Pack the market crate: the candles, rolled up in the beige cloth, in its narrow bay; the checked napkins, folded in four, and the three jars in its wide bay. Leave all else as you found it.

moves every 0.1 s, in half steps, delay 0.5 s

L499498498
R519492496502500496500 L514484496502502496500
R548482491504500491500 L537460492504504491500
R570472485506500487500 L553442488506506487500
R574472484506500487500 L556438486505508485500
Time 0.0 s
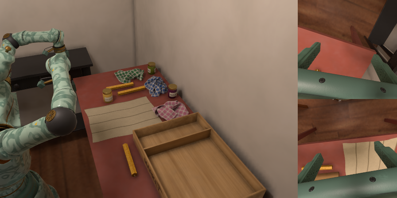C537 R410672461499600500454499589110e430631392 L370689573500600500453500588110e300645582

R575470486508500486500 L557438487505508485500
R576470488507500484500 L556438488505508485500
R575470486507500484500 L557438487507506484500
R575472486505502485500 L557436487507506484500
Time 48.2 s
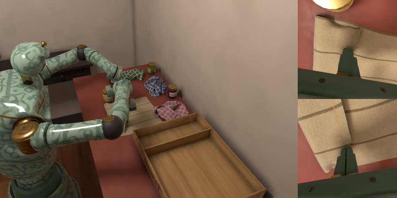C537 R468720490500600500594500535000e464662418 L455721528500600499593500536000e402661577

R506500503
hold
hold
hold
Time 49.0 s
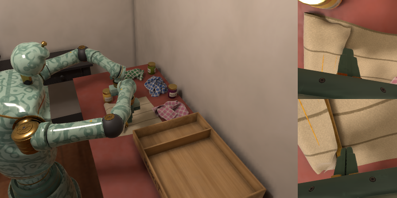C537 R473720492500600500594500535000e463662420 L459721529500600500593500536000e403662575

R521486504 L520486511
L507494505502500499500
R500498500
hold
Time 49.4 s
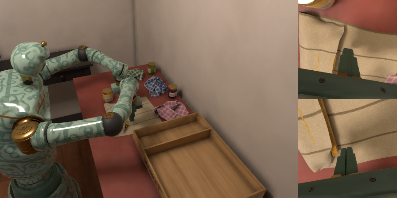C537 R478717493500600500594500535000e463660421 L463718532500600499593500536000e404661573

R504498500500500500540 L504498502500500500540
R536496507 L529498518
R570494512 L560496535
R591494516 L577494545
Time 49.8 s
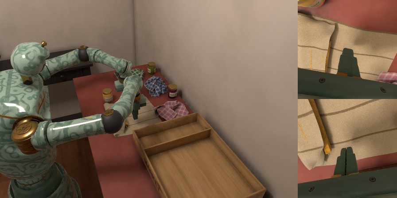C537 R481716493500600500594500535000e463659423 L466716533500600500593500536000e405661572

R591496516 L577494545
R573504513499500498500 L564504534
R553516511 L550516526
R543522510 L545522522
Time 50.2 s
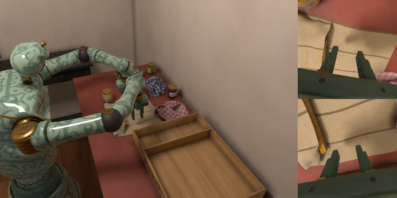C537 R485715494500600500593500535040e463659424 L470716536500600500593500536040e406661571

R538520510 L540522521
R524512505 L523514512
R508504502
hold
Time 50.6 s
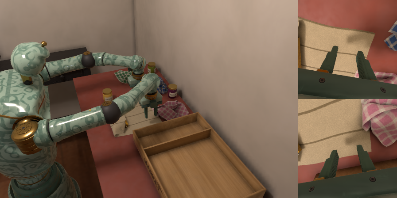C537 R503716497499600500594501535040e459661440 L486717544499600499593501536040e415665556

hold
hold
hold
R502508499 L500508500
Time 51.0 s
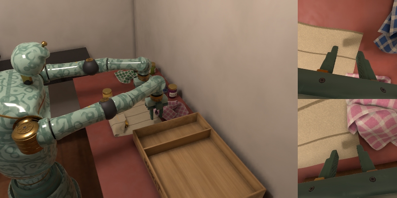C537 R509719498500600500594500535040e454665450 L491720547499600499593501536040e419667544

R503516498 L501518502
R504524500e475528545 L501524502
R503520501e464530558 L499520503
R497518499e485518525 L497514502
R500510500e514502480 L498512501
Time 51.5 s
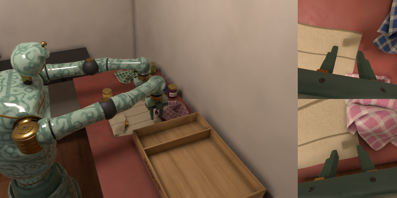C537 R509719499500600500594500535040e454665450 L491720547500600500593500536040e419667544

R501508497e518498476 L501508497
R499506498e509502488 L501508497
R497506499e505502497 L498506501
R497506499e504504500 L498506501
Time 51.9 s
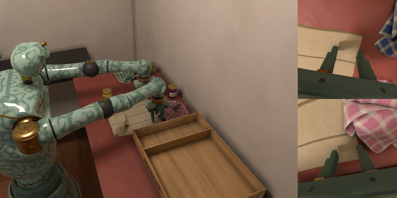C537 R510724499500600500594500535040e450670458 L491725547500600500593500536040e419670543

Re503502501
hold
hold
R498502501500498500497 L497502499500500500497
